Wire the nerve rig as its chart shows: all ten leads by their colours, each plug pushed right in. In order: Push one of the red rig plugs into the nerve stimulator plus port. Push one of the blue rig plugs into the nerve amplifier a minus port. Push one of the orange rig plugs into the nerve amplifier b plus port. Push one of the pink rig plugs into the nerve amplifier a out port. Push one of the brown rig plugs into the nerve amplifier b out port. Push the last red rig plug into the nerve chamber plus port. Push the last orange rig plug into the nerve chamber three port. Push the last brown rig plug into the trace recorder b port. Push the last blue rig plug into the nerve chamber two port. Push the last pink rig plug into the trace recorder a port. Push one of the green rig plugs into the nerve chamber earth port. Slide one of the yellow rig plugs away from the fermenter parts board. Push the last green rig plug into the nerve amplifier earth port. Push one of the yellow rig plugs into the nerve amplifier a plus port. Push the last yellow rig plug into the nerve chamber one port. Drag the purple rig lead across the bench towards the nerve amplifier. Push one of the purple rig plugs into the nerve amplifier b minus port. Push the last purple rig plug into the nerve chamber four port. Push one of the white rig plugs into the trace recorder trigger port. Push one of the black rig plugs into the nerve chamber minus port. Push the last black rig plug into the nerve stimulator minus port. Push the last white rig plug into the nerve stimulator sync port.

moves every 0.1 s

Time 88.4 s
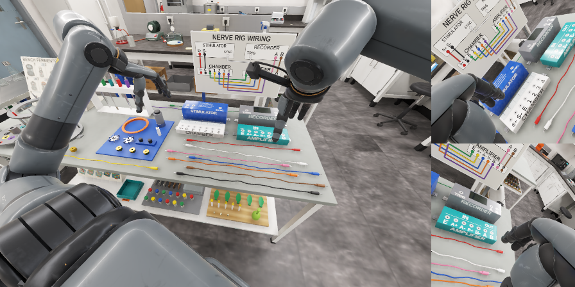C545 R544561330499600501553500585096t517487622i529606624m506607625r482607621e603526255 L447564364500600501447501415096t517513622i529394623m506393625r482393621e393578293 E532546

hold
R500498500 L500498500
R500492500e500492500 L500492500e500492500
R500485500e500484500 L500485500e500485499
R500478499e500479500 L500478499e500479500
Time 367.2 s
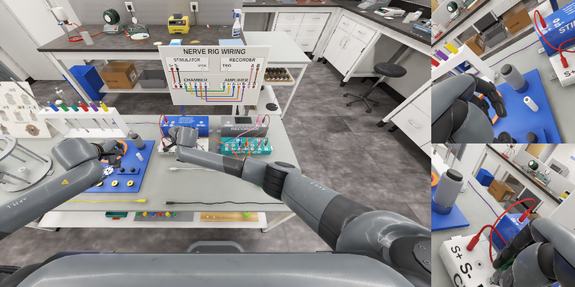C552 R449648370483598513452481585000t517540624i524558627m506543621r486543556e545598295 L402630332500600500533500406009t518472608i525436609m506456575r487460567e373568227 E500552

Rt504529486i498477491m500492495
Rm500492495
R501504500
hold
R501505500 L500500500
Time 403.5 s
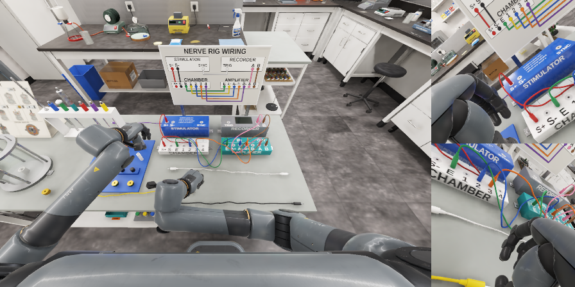C552 R474654312501600500546500589009t518528608i526564609m506543575r487540567e550618267 L424621347501598518499518402027t517475624i526431625m506431625r487460567e390600234 E500552

R496527498
R501515500
hold
hold
R500500500
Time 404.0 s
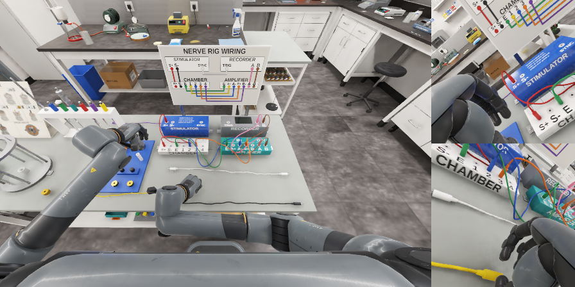C552 R473661312500600500546500589009t518528608i526564609m506543575r487540567e549619265 L423621347500598518499518402027t517475624i526431625m506431625r487460567e389600234 E500552

hold
R501502500
R501505499500499500500
R501506499500498500500
R501506499
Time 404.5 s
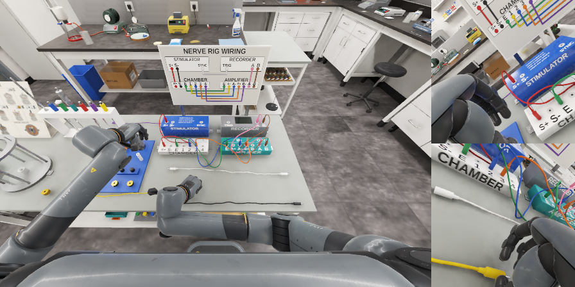C552 R473663311500600500544500590009t518528608i526564609m506543575r487540567e550619265 L423621347500598518499518402027t517475624i526431625m506431625r487460567e389600234 E500552

R501506499500499500500
R501506500
R500505500
R500505500
R500505500
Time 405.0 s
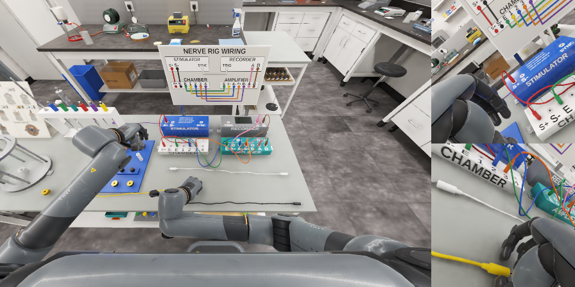C552 R473666311500600500544500590009t518528608i526564609m506543575r487540567e550619265 L423621347500598518499518402027t517475624i526431625m506431625r487460567e389600234 E500552

R500506500
R500500500t500501499i500497499m500500499
Rt501505498i500494498m500500497r500500497
Rt501508497i499491496
Rt501508497m500500497r500500497
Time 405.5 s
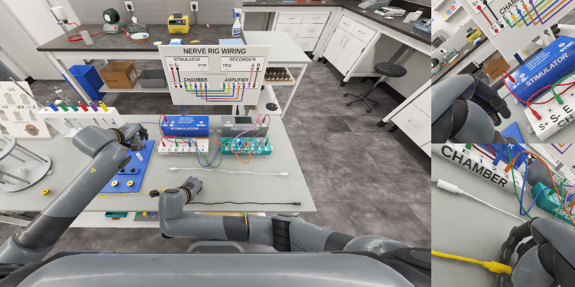C552 R473666311500600500544500590002t518533605i525558606m506543573r487540564e550619264 L423621347500598518500518402027t517475624i526431625m506431625r487460567e389600233 E500552

Rt500506499i499495499m500500497r500500497
Rm500500497r500500497
Rt500502501i500497500m500500497r500500497
Rt500497502i500501501m500500497r500500497
R501500500t500496502r500501498
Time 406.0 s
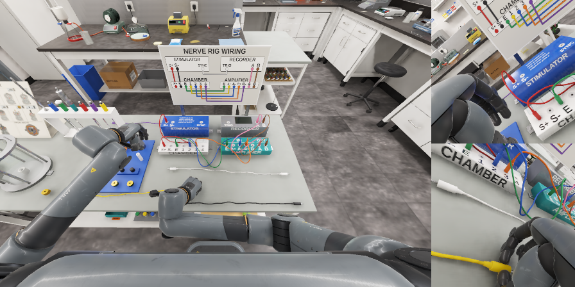C552 R473666311500600500544500590000t518534606i525558608m506544568r487540560e550619265 L423621347500598518499518402027t517475624i526431625m506431625r487460567e389600234 E500552

Rt500499500i500499500m500501500r500501501
R500501500t500503499i500497499m500501500r500501500
R500501500t500506498i499495498m500501498r500501499
R500501500m500500497r500501498
Rm500500497r500501498
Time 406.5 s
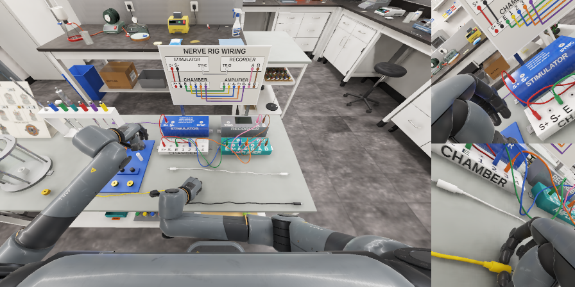C552 R473666311500600500544500590000t517534607i525556607m506545566r487542558e550619265 L423621347500598518499518402027t517475624i526431625m506431625r487460567e389600234 E500552

R500502500
hold
Rt501504499r500500499
hold
hold
R509494498t502505499i500495499
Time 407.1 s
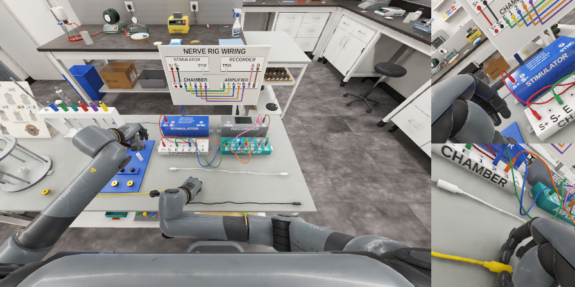C552 R473666311500600500543500590000t517534607i525556608m506545564r486543556e550619265 L423621347500598518499518402027t517475624i526431625m506431625r487460567e389600234 E500552

R519488495t502508497i499493497
R532487496t502509496i499492496
R544491497t502510496i499491495
R551494498e547497492
R552496499e549493492 L502500500
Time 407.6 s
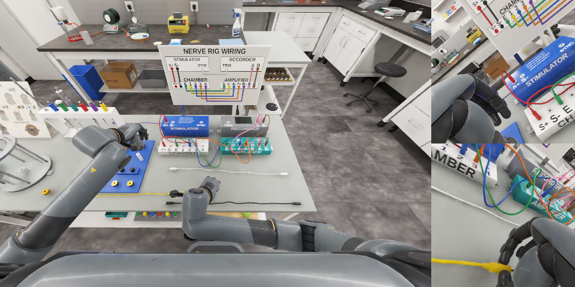C552 R495661310499600500543500590000t517535607i525556608m506545564r486543556e568619261 L423621347500598518499518402027t517475624i526431625m506431625r487460567e389600234 E500552

R551497500e547490489 L511500499500500498500
R551497500e547487486 L523500499501501496500
R551494502499500503500e549482484 L537500500501502494500
R551491506497499507500e552476482 L547500502501502493500
R545487515495498511500e548471485 L552500504501502492500
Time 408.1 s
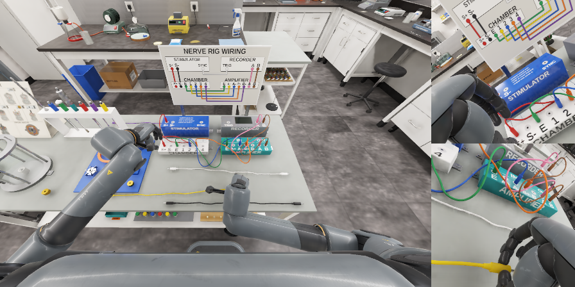C552 R519658311494600498543504590000t517535607i525556608m506545564r486543556e595611253 L438621347509598519499519402027t517475624i526431625m506431625r487460567e394604238 E500552

R538484523494498513500e541469490 L552501504501502492500
R530483526494498515500 L551501502501502491500
R525483523494497516500 L551501499501502491500
R523482515494497516500 L552500496502502492500
R523482506493498517500 L552500493502502492500
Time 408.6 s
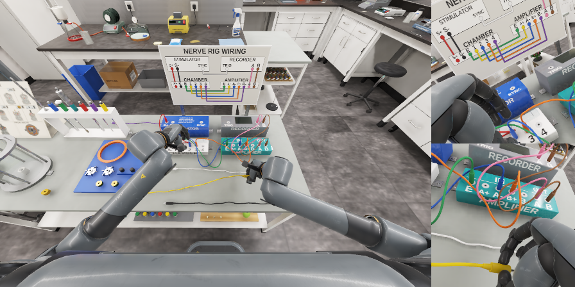C552 R536648321465592484532528590000t517535607i525556608m506545564r486543556e613594247 L470622347525595520499522402027t517475624i526431625m506431625r487460567e406613245 E500552

R523483499493498517500 L551500490501502491500
R522484495494497516500 L551500488501502491500
R522484498494497516500 L550501485502502492500
R522484504493497516500 L548501482502502492500e523510495
R522485509493498517500 L547501479501502492500e521508492
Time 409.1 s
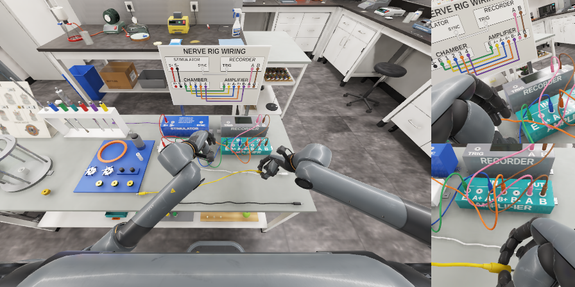C552 R547639321440575472516546587000t517535607i525556608m506545564r486543556e624574241 L497622340540589522499524403027t517475624i526431625m506431625r487460567e420620245 E500552

R521485511493498516500 L546501478501502492500
R518487509494498513500 L546501476501502492500
R512490506496499510500e502490503 L546501476501502492500
R506495503 L548501481501502492500e523505495
L549501487501502492500e515502511
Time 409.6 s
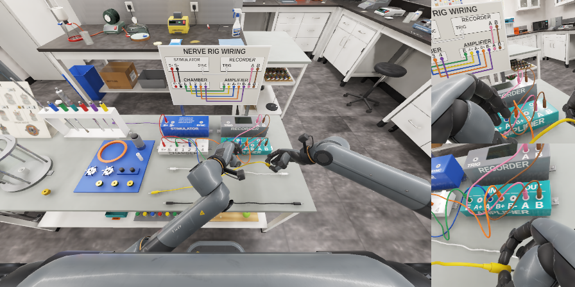C552 R553633325428560466505554584000t517535607i525556608m506545564r486543556e626566242 L520622329552583522499526403027t517475624i525431625m506431625r487460567e433624239 E500552

L550501490501503492500e507499526
R499500500500499500500 L548502491501503492500e504497532
R500500500 L540502492501502493500e504497528
L529501494501501495500e504497521
L515500496500501497500e502498511
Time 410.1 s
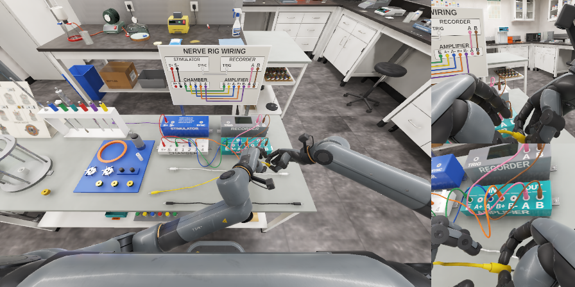C552 R553633324428560465504554584000t517535607i525556608m506545564r486543556e626566242 L545623324563575521499528404027t517475624i525431625m506431625r487460567e437622253 E500552

hold
hold
hold
hold
hold
L504508501500500498500
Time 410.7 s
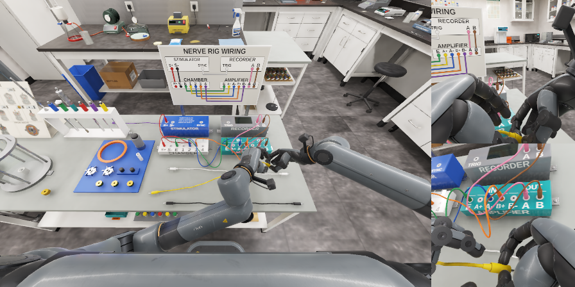C552 R553633324428560465504554584000t517535607i525556608m506545564r486543556e626566242 L545623324563574521499528404027t517475624i525431625m506431625r487460567e437622254 E500552

L508515501501499496500
L510515501
L510511500500500499500
L506506500
Rt503508497i499490494
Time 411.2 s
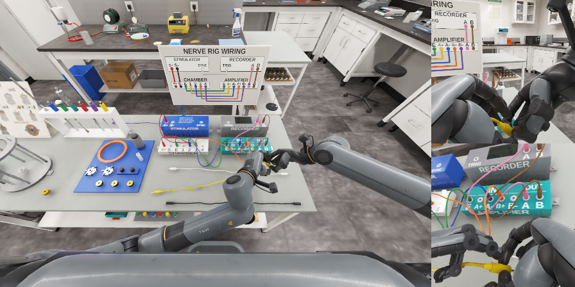C552 R553633325428560465504554584000t517535607i525556608m506545564r486543556e626566242 L549629325566572522500528404027t517475624i526431625m506431625r487460567e440623251 E500552

L500500500
hold
hold
hold
Lt500497500i500504500m500504500
Lt500495500i500505500m500505500
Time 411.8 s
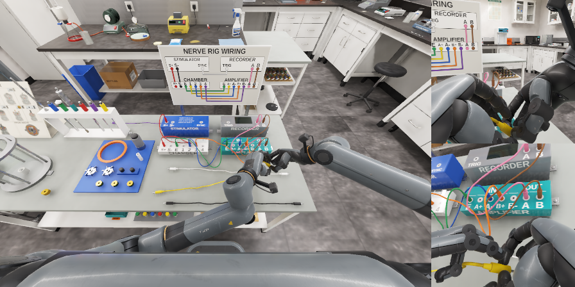C552 R553633324428560465504554584000t517535607i525556608m506545564r486543556e626566242 L549629325566572521500528404025t517474624i525432625m506432625r487460567e440623251 E500552

Lm500505500
Lt500496500i500505500m500505500
Lt500501500i500505500m500505500
Li500505500m500506500
Li500505500m500506500
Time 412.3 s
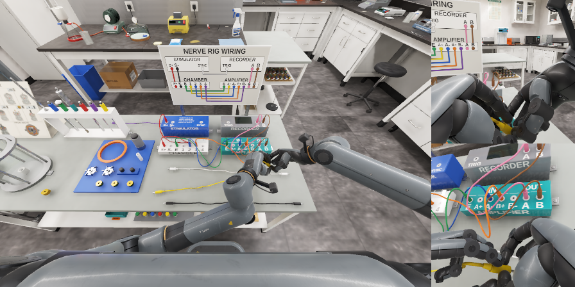C552 R553633325428560465504554584000t517535607i525556608m506545564r486543556e626566242 L549629325566572521500528404015t517472624i525440625m506441625r487460567e440623251 E500552

Li500505500m500506500
Lm500501500
Lt500492499i500503499m500503498
Lt501482496i499508497m500508496r500500497
Lt503473491i499513495m500513494
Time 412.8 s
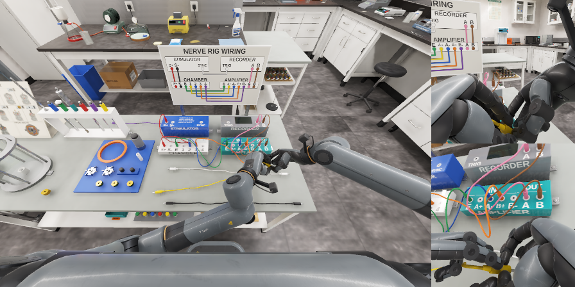C552 R553633324428560465504554584000t516535607i525556609m506545564r486543556e626566242 L549629325566572522500528404006t516468623i524444625m506446624r487460566e440623251 E500552

Lt504472489i499515494m500514493r500500497
Lt504474489i499515494m500513493r500500497
Rt505509497i499490493 Lm500513493r500500497
Li499516494m500514493r500500497
Lt504474489r500500497
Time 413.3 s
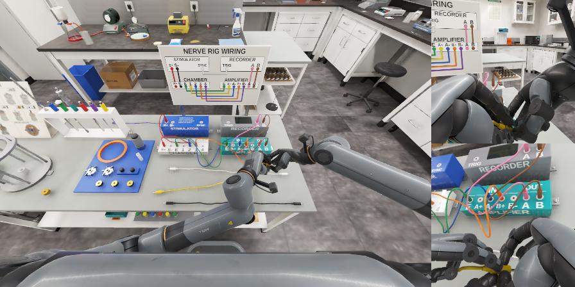C552 R553633324428560465504554584000t516535607i525556609m506545564r486543556e626566242 L549629325566572521500528404001t516463622i524445625m506447624r487460561e440623251 E500552

hold
R499500500 Lt504473488i499517493m500515492r500499498
hold
Rt504508497i499491494
Rt502504499i500496498 Lr500499499
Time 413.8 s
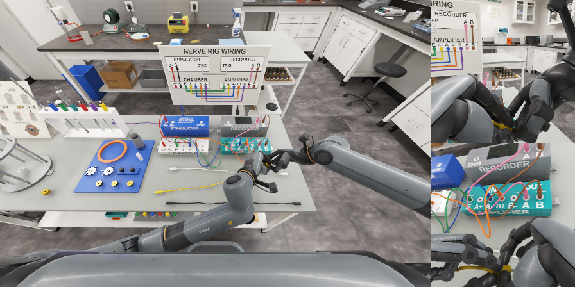C552 R553633324428560465504554584000t516535607i525556609m506545564r486543556e626566242 L549629325566572521500528404000t516463622i524446625m506448625r487459558e440623251 E500552

Rt500499500i500501500
R500499500
Rt500498500i500502500
Rt501498500i500502500
Rt501496500i500504499
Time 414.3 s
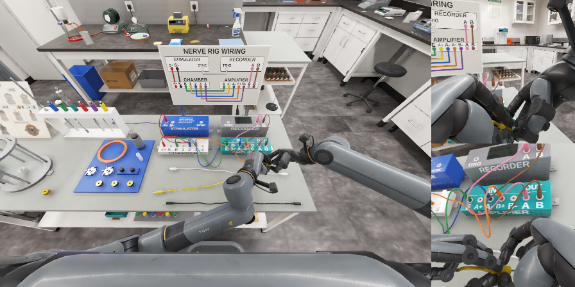C552 R553633325428560465504554584002t516533607i525558609m506545564r486543556e626566242 L549629325566572521500528404000t516464623i524446625m506448625r487458557e440623251 E500552

Rt501493501i500506500m500499505r500498504
Rt502493501m500500506r500499505
Rt502493501m500500506r500500506
Rt503495501m500500506r500499506
hold
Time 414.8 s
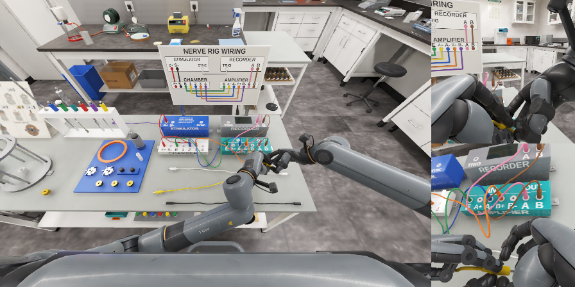C552 R553633325428560465504554584011t516527607i526564609m506544571r487541563e626566242 L549629325566572521500528404000t516464623i524446625m506448625r487458557e440623251 E500552

Rm500500503r500499503
R504495502
R512489506t503498500m500500501r500500501
R517485509t502499500
R519485509t499503500
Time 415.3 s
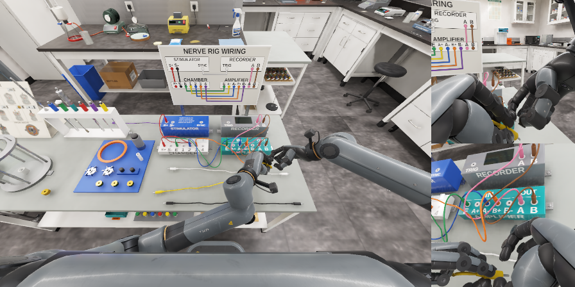C552 R557630326428560465504554584013t519525608i526564609m506544575r487540566e627563242 L549629325566572521500528404000t516464623i524446625m506448625r487458557e440623251 E500552

R513489506t498504500
hold
R501499500
hold
hold
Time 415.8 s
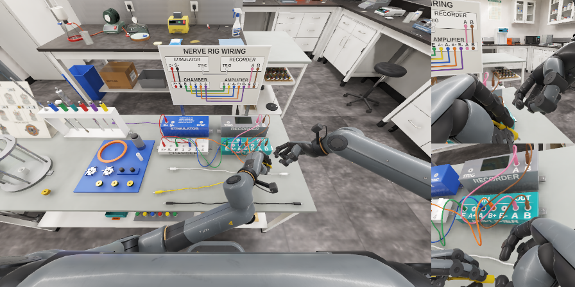C552 R561626328428560465504554584009t517528607i526564609m506544575r487540567e627561242 L549629325566572521500528404000t516464623i524446625m506448625r487458557e440623251 E500552

R501501501501501498500
R502501503502501495500
R503500505504500490500 L497500505500501502500
R503500507506501486500 L493499512500502506500
R504501507507501484500 L487499522500503511500e489491533
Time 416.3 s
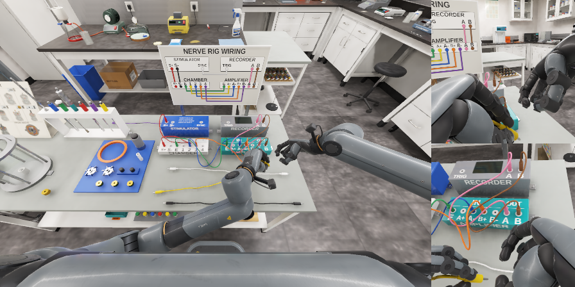C552 R563627331439574471514547587009t517529607i526564609m506544575r487540567e627559243 L547629328562576520497528404000t516464623i524446625m506448625r487458557e439622254 E500552

R504501508508501484500 L483499530501504515500e487486543
R504501508508501484500 L481499535501504517500e490483542
R504501507507501484500 L481499535500504517500e493482538
R504501507507501484500 L482499534500505517500
R504501507507501484500 L481499534501505517500
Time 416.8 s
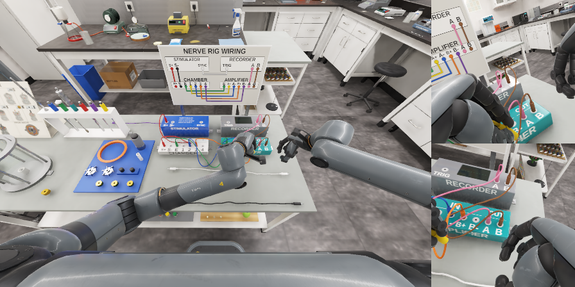C552 R567628335464592483527528592009t517529607i526564609m506544575r487540567e627559245 L537629346538591517480526405000t516464623i524446625m506448625r487458557e434614275 E500552

R504502507508501484500 L481499535501504517500
R504502507508501484500 L481499535501504517500
R503502508507501484500 L482499534501505517500
R503502508507501484500 L482501534500505517500e501475527
R503502506506501486500 L484512530500504515500e502480521
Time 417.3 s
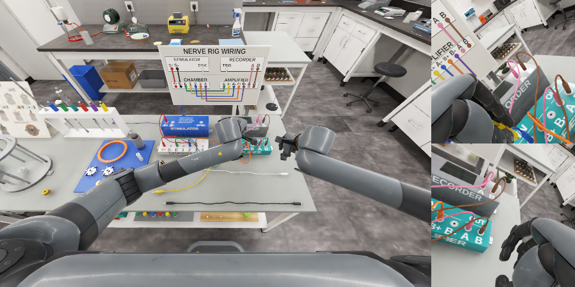C552 R570630340493600496534506594009t517529607i526564609m506544575r487540567e625568249 L526630365509598516466518408000t516464623i524446625m506448625r487458557e434602290 E500552

R503502504505501489500 L487526524501503512500
R502501502503500494500 L492532514501502507500
R500500501501500498500 L497528505
L500518499500500501500
L500508499
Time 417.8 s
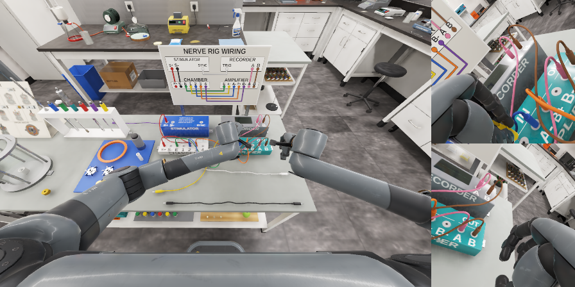C552 R571630341500600500535500594009t517529607i526564609m506544575r487540567e624571251 L523642370500599516462515409000t516464623i524446625m506448625r487458557e437601292 E500552

hold
hold
hold
L500502499
L500503498
L500505499
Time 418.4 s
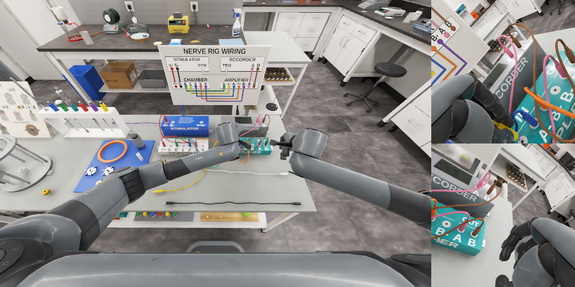C552 R571630341500600500535500594009t517529607i526564609m506544575r487540567e624571251 L523643370500599516462515409000t516464623i524446625m506448625r487458557e436601292 E500552

L500506501
L500506501
L500506501
L500506500
L500506500
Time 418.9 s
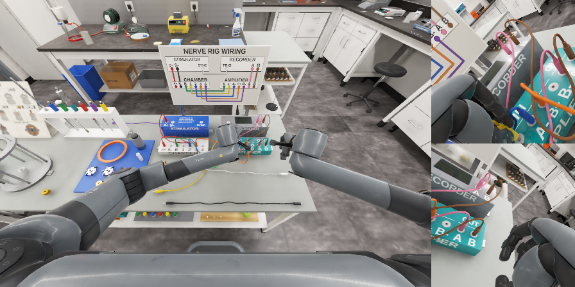C552 R571630341500600500535500594009t517529607i526564609m506544575r487540567e624571251 L522646370500599516462515409000t516464623i524446625m506448625r487458557e437602291 E500552

L500506500
L500505500500500500500
hold
hold
L499507499
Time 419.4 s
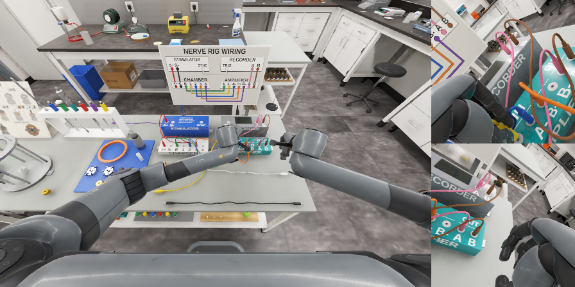C552 R571630341500600500535500594009t517529607i526564609m506544575r487540567e624571251 L523646370501599517462516409000t516464623i524446625m506448625r487458557e437602291 E500552

L499509499
L498511499
L498512499
L497514498
L497516498
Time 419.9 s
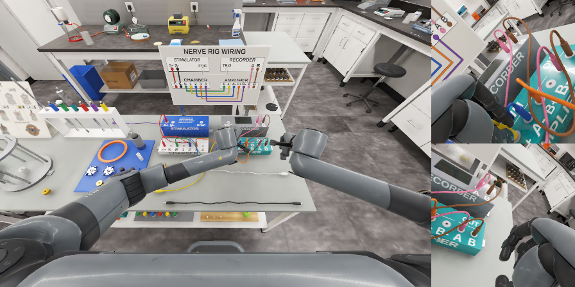C552 R571630341500600500535500594009t517529607i526564609m506544575r487540567e624571252 L522648370501598518462517409000t516463622i524446625m506448624r487458557e437603291 E500552

L497518499
L497518499
L498516499
L498517499
hold
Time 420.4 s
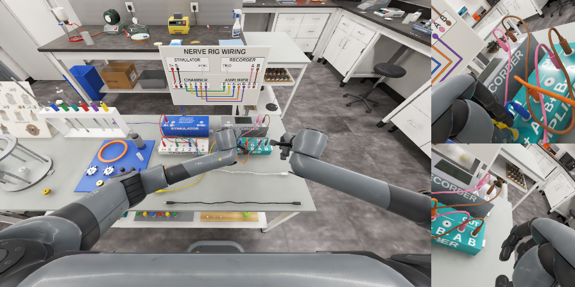C552 R571630342500600500535500594009t517529607i526564609m506544575r487540567e624572252 L522649371501598518462517409000t516462622i524445625m506448624r487458557e437603291 E500552

L498517500
hold
hold
L498510499t504477491i499515494m500512494
L498505499t502491497i500504498m500501498r500501504
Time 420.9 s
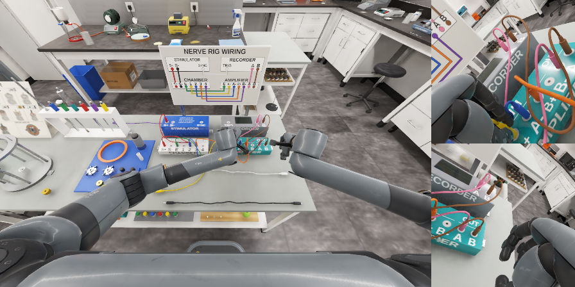C552 R571630341500600500535500594009t517529607i526564609m506544575r487540567e624571252 L522649370501598517462516409000t516462622i524445626m506448625r487458557e437603290 E500552

R501501502 L499504500t501507501i501489500m500488500r500500507e498498502
L499502500t501513501i501487499m500483500r500500507
L500494500500500500500t500515502i501487499m500484501r500500507
L500482499t500509501i501490499m500492500r500501506
L496470496500496499500t500503500m500498500r500501503
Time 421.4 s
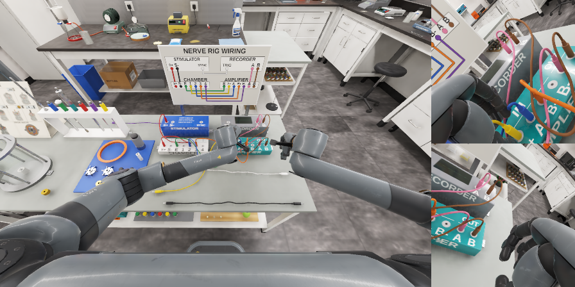C552 R571630341500600500535500594009t517529607i526564609m506544575r487540567e624571251 L521644369501599517463516409029t517476624i526429624m506430624r487459568e435602290 E500552

L490463492500492499500m500501500r500501500
L483469487498488499500t500499500i500501500
L479480484497485499500i500503500
L476488483496484499500i500504501e491505492
L476491483496484499500
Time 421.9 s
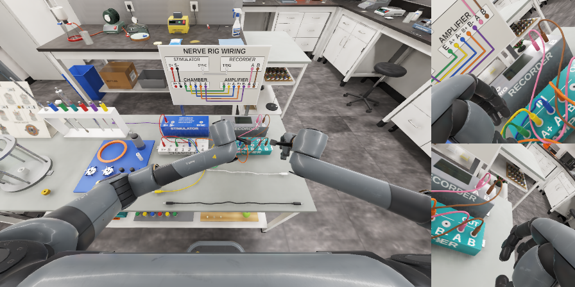C552 R571630341500600500535500594009t517529607i526564609m506544575r487540567e624571251 L511632361500599513486513402027t517475624i526431625m506431625r487460567e431604288 E500552

L476492482496484500500
L476492482495483500500
L476492482495483499500
L477492482496483499500
L476492483496483500500
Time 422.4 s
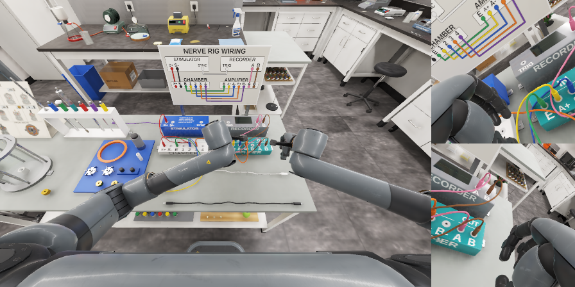C552 R571630341500600500535500594009t517529607i526564609m506544575r487540567e624571251 L499627351500600505517505402027t517475624i525432625m506431625r487460567e428608282 E500552

L477493483496484500500
L481494486496487500500
L486495490497491500500e498501497
L492497495498495500500
hold
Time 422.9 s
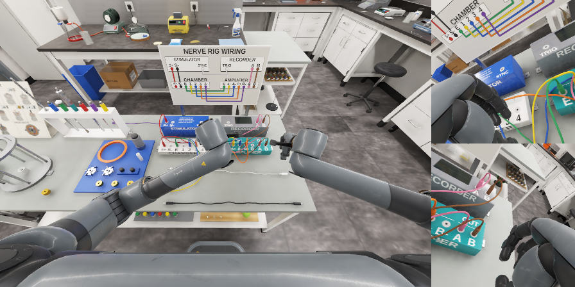C552 R571630341500600500535500594009t517529607i526564609m506544575r487540567e624571251 L492625346501600501533500406027t517475624i525432625m506431625r487460567e427610279 E500552

hold
hold
hold
Lt500504501i501494501m500504498
Lt500516502i502482502m500516487
Lt500528501i503473501m500523470
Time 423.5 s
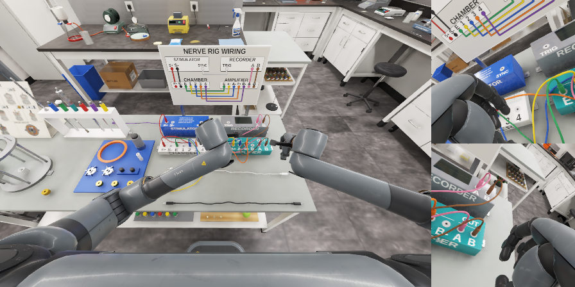C552 R571630341500600500535500594009t517529607i526564609m506544575r487540567e624571251 L491625346500600500534500406037t517485625i527419627m506443616r487460567e428610279 E500552

Lt500531497i503474498m500518460
Lt500523496i502481496m500508467
Lt500512497m500502485
Lm500501494
Li500499500m500500497
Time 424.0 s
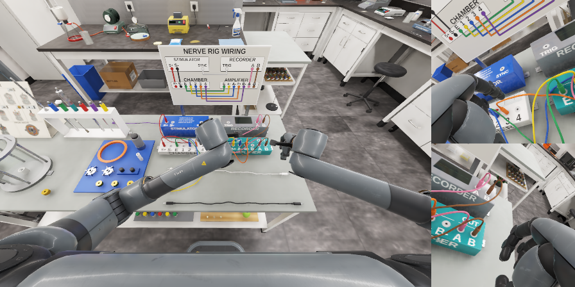C552 R571630341500600500535500594009t517529607i526564609m506544575r487540567e624571251 L491625346500600500534500406071t517513622i529395623m506457577r487460567e428610279 E500552

hold
Rt500497504i500504506m500500504
Rt499486512i501517514m500505522
Rt499472516i503532515m500529543
Rt500467510i503532508m500552542
